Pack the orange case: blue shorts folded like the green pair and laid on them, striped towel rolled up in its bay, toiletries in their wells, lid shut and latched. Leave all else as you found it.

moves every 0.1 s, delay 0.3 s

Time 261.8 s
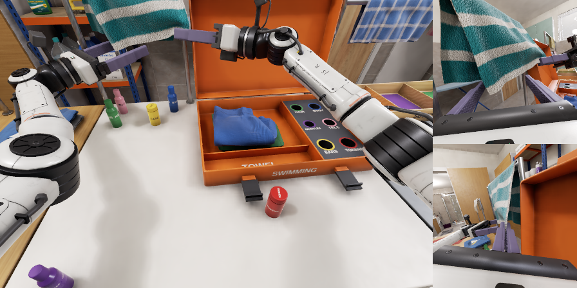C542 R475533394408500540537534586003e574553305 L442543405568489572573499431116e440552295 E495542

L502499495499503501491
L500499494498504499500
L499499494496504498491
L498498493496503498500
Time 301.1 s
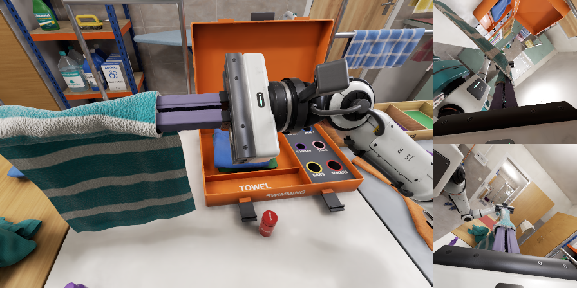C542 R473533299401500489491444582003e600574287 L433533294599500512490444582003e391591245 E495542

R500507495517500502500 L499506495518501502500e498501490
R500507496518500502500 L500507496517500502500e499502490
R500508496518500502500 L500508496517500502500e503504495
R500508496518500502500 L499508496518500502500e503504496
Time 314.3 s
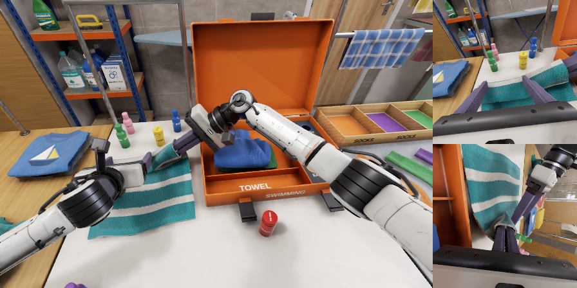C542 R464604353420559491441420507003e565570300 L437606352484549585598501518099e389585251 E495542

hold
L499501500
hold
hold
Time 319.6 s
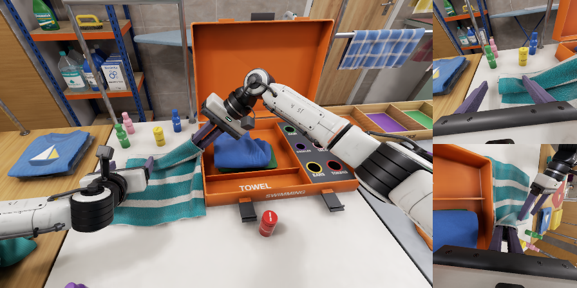C542 R482602355433574493426433505012e573563302 L438611353484550585598500518099e383554267 E495542

L500502500
L499503500
L497502500
L494501499
L492501499
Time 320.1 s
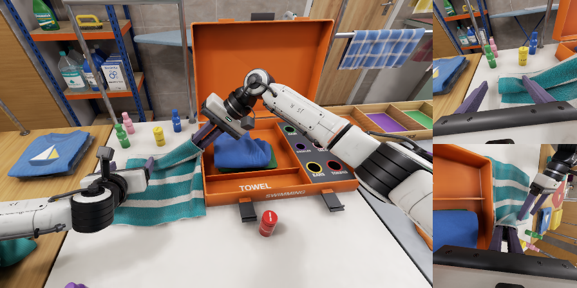C542 R482602355433574493426433505012e573563302 L438611353484549586598500518099e383554267 E495542

L492502499
L491501499
L491501499
L491501499
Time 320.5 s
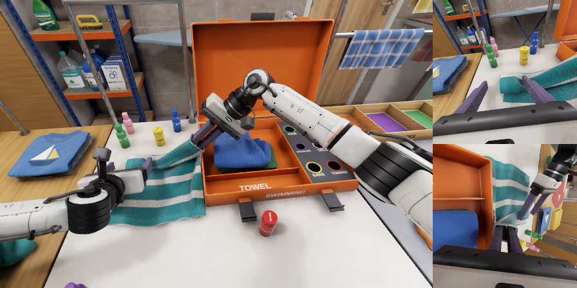C542 R482602355433574493426433505012e573563302 L436612352485549586598499517099e381554265 E495542

L491501499
L491501499
L492501500
L492501500
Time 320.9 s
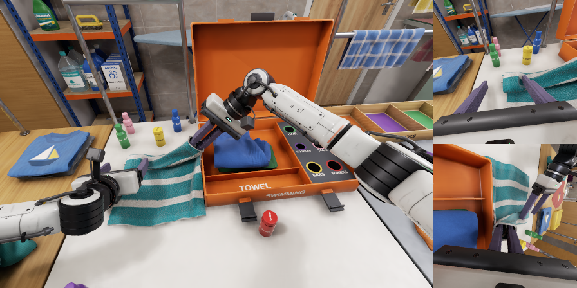C542 R482602355433574493426433505012e573563302 L433612352485550586598499517099e379554263 E495542

L491501499
hold
L497501500
hold
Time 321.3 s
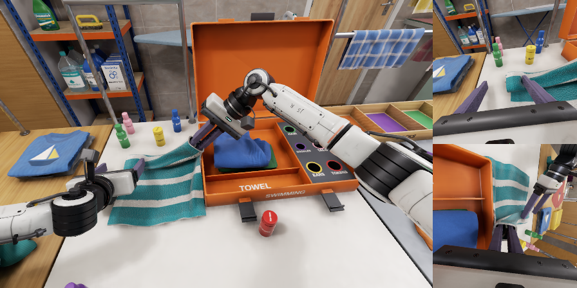C542 R482602355433574493426433505012e573563302 L430612351485550586598499517099e378553261 E495542

hold
R498501500500500500500 L496501500499500501495
R495502500500500501500 L494500500499500501489
R493502499 L494500500
R492502499500500502500 L495500500500499501483
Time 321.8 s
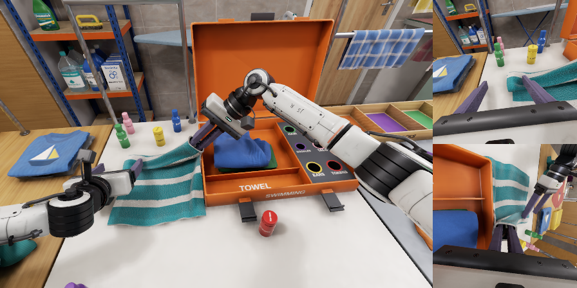C542 R482602355433574493426433505012e573563302 L429612351485550586598500517099e377553260 E495542

R491501499500500502500 L495500499
R492501499499500502500 L496500499500500500494
R492500499 L496500499
R492501499500500502500 L496500500500500500494
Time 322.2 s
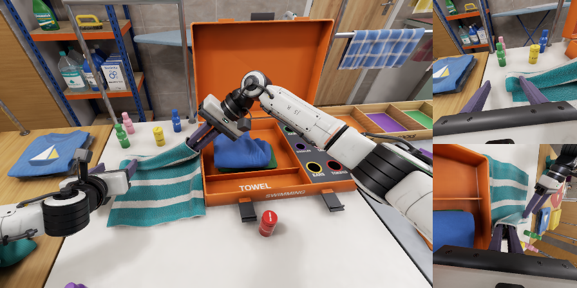C542 R479602355432573493427432505013e572564302 L427611351485550585598500518082e376552259 E495542

R492501499500500502500 L496500500
R492501499500500502500 L496499500500500500494
R492501499500500502500 L496499499
R492502499500500502500 L496500499500500501494
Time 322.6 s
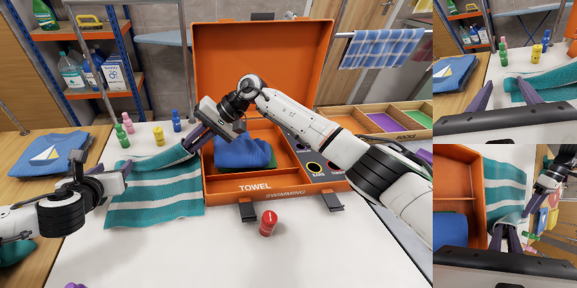C542 R475603355430571493429430506013e570564302 L425611350485550585598500518070e375552257 E495542

R492502499500500502500 L496501499
R492502499500500502500 L495501499500500500494
R492502500500500502500 L496500499
R492502500 L496500499499500500493
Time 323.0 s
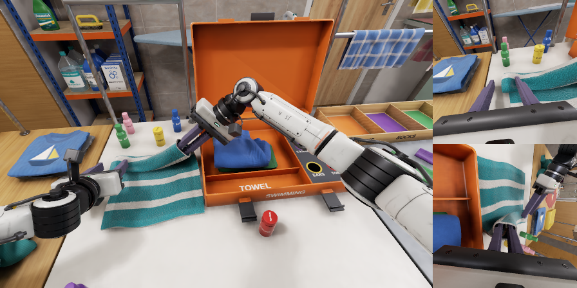C542 R472603354428569492431428506013e568566302 L424611350485550586598500517059e374551256 E495542

R492502499499500502500 L496500500
R492502499 L496500499500500500494
R493502499500500502500 L495500499
R493501499 L496501499
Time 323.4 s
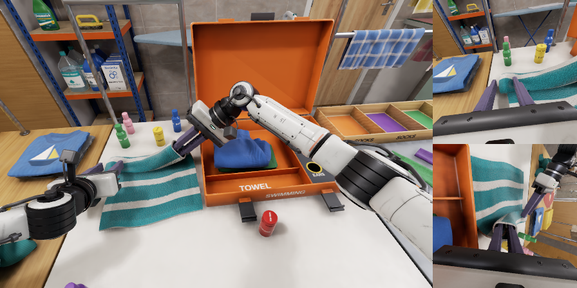C542 R469604354426567492433426506013e566567302 L422611350485550585598500517046e373551254 E495542

R495501499500500501500
hold
hold
hold
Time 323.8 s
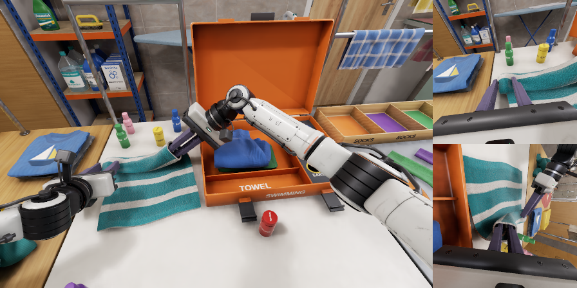C542 R465605353424565492435424506013e564568301 L420611349485550585598500517040e372550252 E495542

R500500500500500500496 L499501500
L499503500
L500503500
R501500500500500500490 L500503500
R502500501500500499497 L500503500
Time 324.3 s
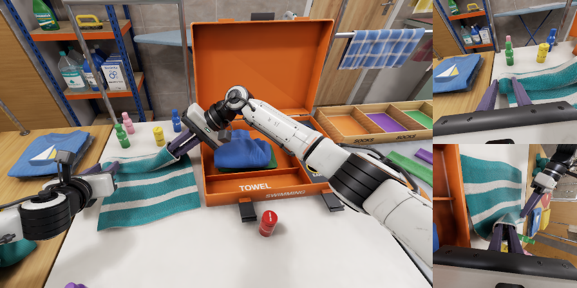C542 R464605353424564492435424506013e563568301 L420611349485550585598500517040e372550252 E495542

R503501501500500498506
R505501501
R508500501500500498500
R510499501500500498497
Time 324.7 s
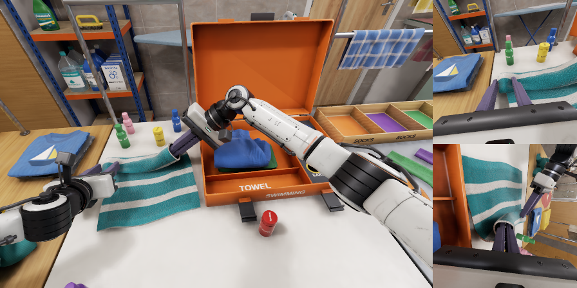C542 R465605354424565492435425506003e564568301 L420612349485550586598500517040e372551252 E495542

R510499502
R510500502500500499500
R510500501500500498509
R510499501501500497500
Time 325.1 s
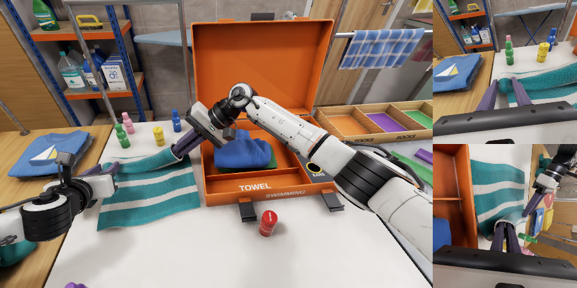C542 R469605354426567492433426506008e566567302 L420612349485549586598500517040e373551252 E495542

R511499502501500497500
R511498502500500496500
R510497501500500496500
R510497501500500497500
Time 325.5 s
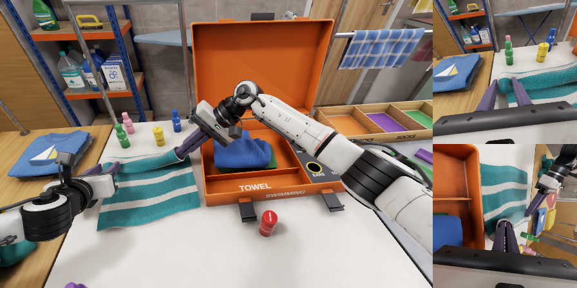C542 R472605354428569492431428506003e568566302 L420612349485549586599500517040e373551252 E495542

R510497502500500497500
R510497502500500496500
R510497501500500496500
hold
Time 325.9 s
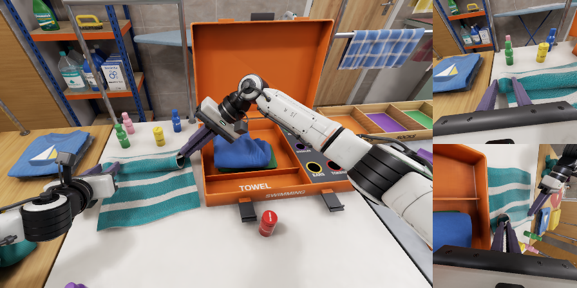C542 R478603355432573493427432506007e571564302 L420612349485549586599500517040e372551252 E495542

hold
R500500500
hold
hold
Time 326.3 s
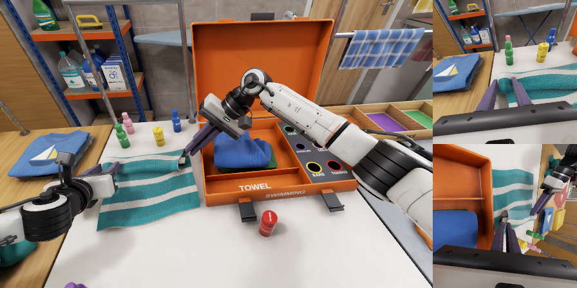C542 R481602355435576493424435506007e572562303 L420612349485549586599500517040e372551252 E495542

R499498500496505500503
R499496500491510500504
R499496500490512500500
R500497501490513499506
R500498501489512499500
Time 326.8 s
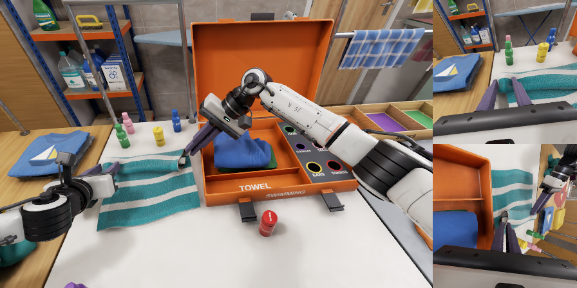C542 R481602355435575493424435510007e572562303 L420612349485549586599500517040e372551252 E495542

R499497501489512500500
R499498500489512500500
R500499500490512500503
R500499500490513500500
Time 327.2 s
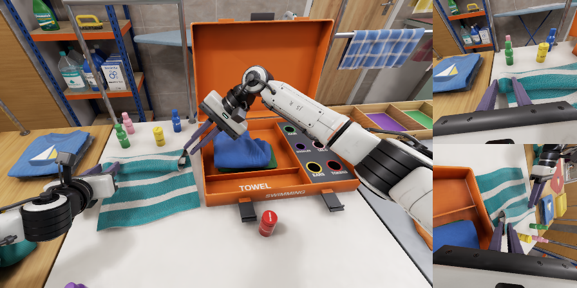C542 R481600356434575493428440534013e573561303 L420612349485549586599500517040e372551252 E495542

R499499500489513500500
R499500500489512500500
R499500500490512500507
R500500500489513500500
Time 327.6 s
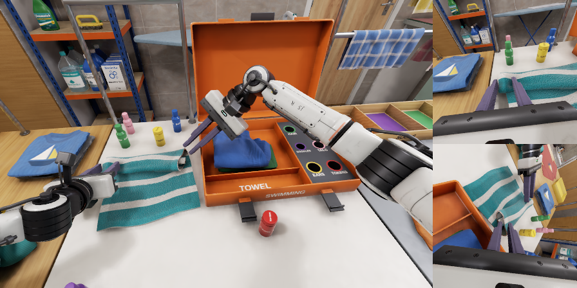C542 R481600356433574494435446554016e574561303 L420612349485549586599500517040e372551252 E495542

R500501501488513500505
R499502500488513500500
R498502500487513500505
R499503500487514500500
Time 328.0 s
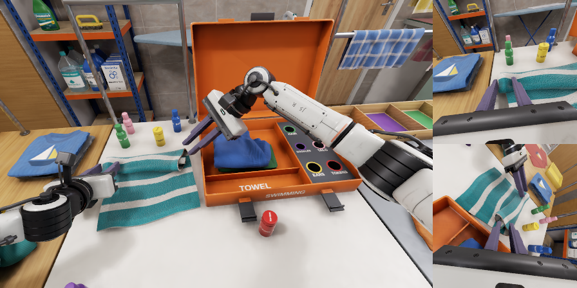C542 R481599356432573495450458576023e575562302 L420612349485549586599500517040e372551252 E495542

R499503500488514500505
R499504500488513500500
R499505500488513500505
R499505500488514500500
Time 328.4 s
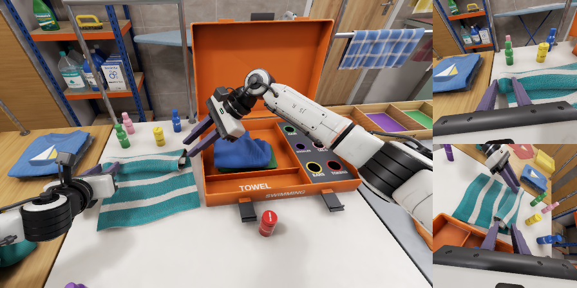C542 R480600355431572495468475591033e575562302 L420612349485550586599500517040e373551252 E495542

R499505500489513500500
R498506500493507500500
R497507500497502500500
R495508500
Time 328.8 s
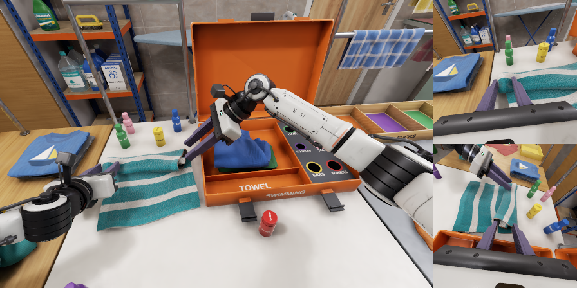C542 R480602355430571497489493599043e576564301 L420612349485549586599500517040e372551252 E495542

R494509499
R493511499
R493512500
R492512500
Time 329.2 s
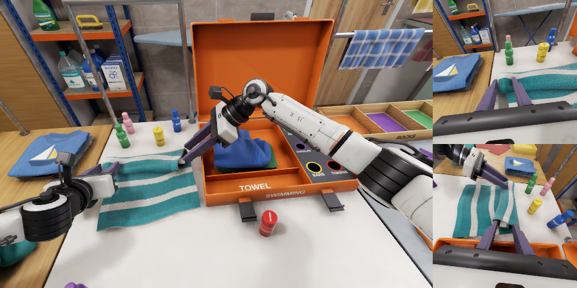C542 R479605355430571496495500600043e575565301 L420612349485549586599500517040e372551252 E495542

R492511500
R495507500
hold
hold
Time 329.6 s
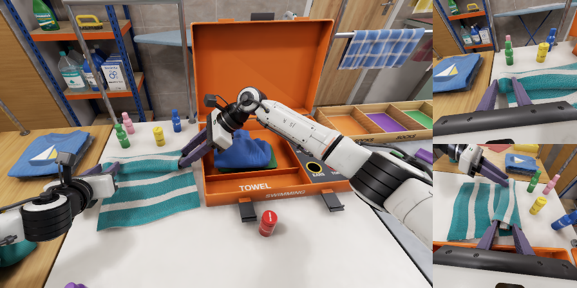C542 R475610355430571496495500600043e572567301 L420612349485550586598500517040e372551252 E495542

R500500501500500500490
R500500502500500500490
R499499503500500500490
R499500503
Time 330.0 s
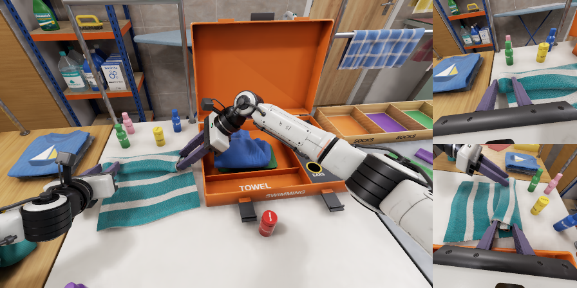C542 R474612355430571496495500600043e571568301 L420612349485549586598500517040e372551252 E495542

R499500502
R499499502500500500490
R500499502500500500490
R500500502500500500490
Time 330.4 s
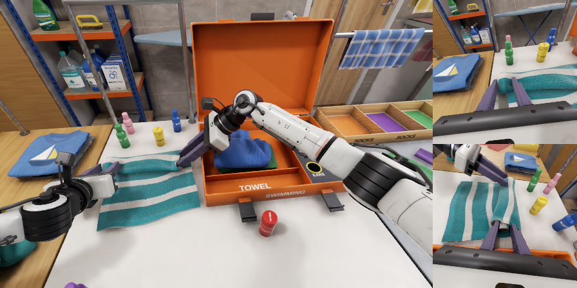C542 R474612356430571496495500600033e570567301 L420612349485549586599500517040e372551252 E495542

R500500501500501500490
R500500500500500500490
R500501500500500500494
R499500501500500500494
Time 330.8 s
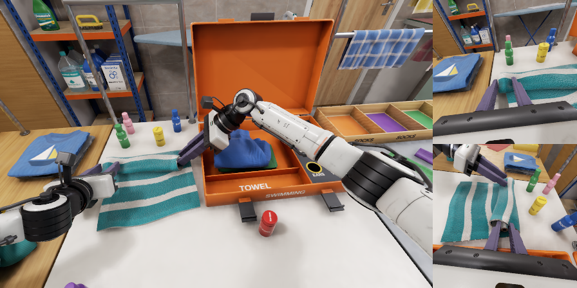C542 R474612357430571496495500600023e569567301 L420612349485549586599500517040e372551252 E495542

hold
hold
hold
hold
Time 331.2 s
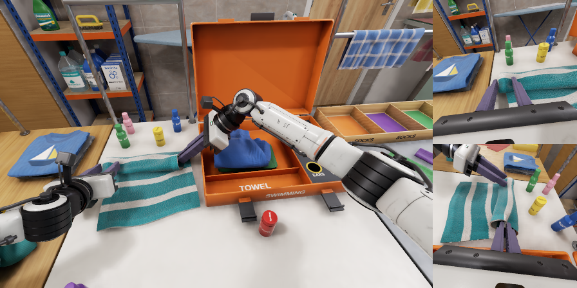C542 R474611357430571497495500600006e569567301 L420612349485549586599500517040e372551252 E495542

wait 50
R500500501
R500499502500501500500
R500498504
R500498506
R500498507
R500498507500501500500
R499499507
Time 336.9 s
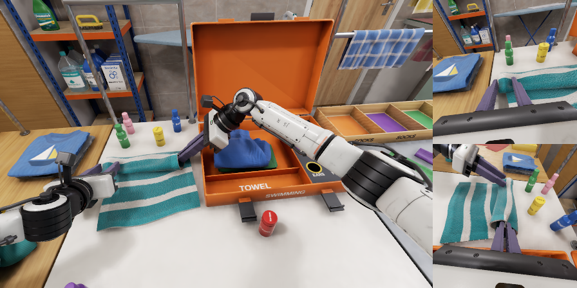C542 R474611358430571497496500600006e569566302 L420612349485549586599500517040e372551252 E495542

R499499507
R499499507
R499500507501501500500
R499501507
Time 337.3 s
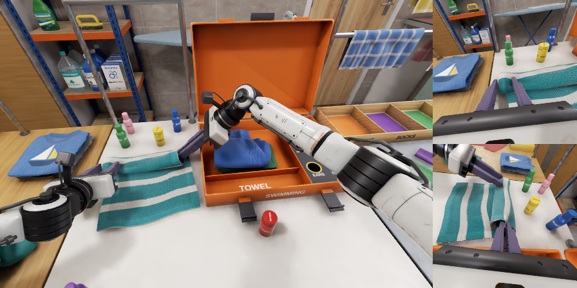C542 R474610361430571498497500600006e566565302 L420612349485549586598500517040e372551252 E495542

R500501507
R499500507500501500500
R498500507
R498500508
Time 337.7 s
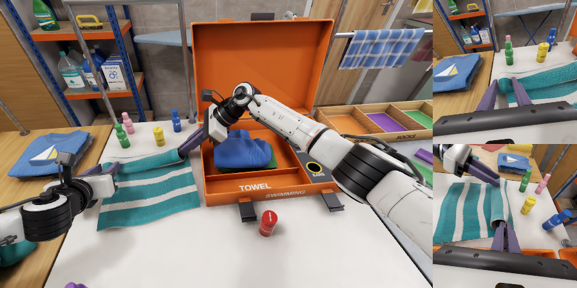C542 R473610364429571499498500600006e563564303 L420612349485549586599500517040e372551252 E495542

R499500507
R499501504500501499500
R500501502
hold
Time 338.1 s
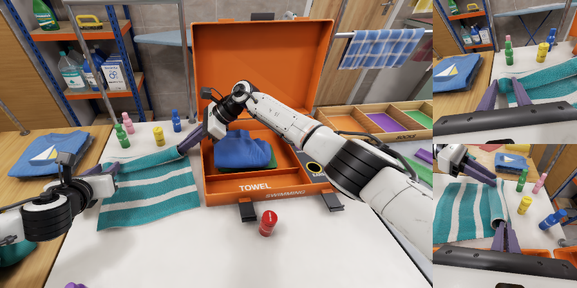C542 R473610366429571499498500600006e560562304 L420612349485549586599500517040e372551252 E495542

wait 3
R500500501
R500500502
R500500501
hold
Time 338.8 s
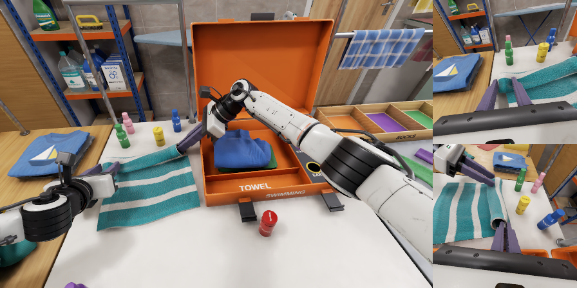C542 R472610368430571499499500600006e558561304 L420612349485549586599500517040e372551252 E495542

hold
R500503500
R500504499
R501504499
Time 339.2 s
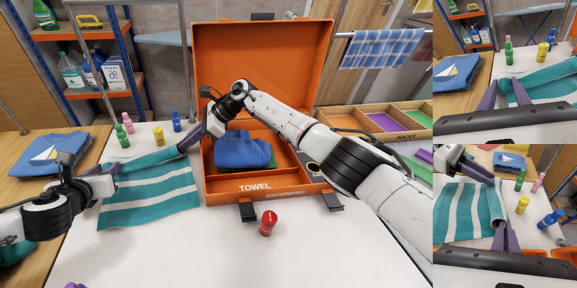C542 R472610368430571499499500600006e558561304 L420612349485549586599500517040e372551252 E495542

R501503500500500500505
hold
R499500500500500500508
hold
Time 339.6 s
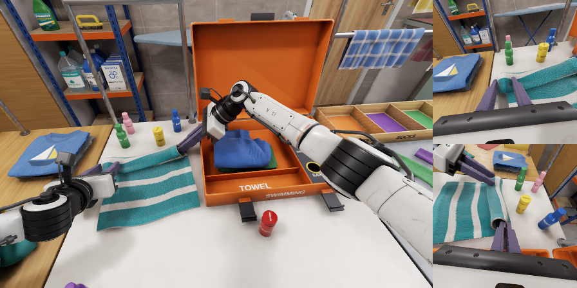C542 R472611368430571500499500600006e558561304 L420612349485549586599500517040e372551252 E495542

R500500500
R502498500
R505496500
R509492500
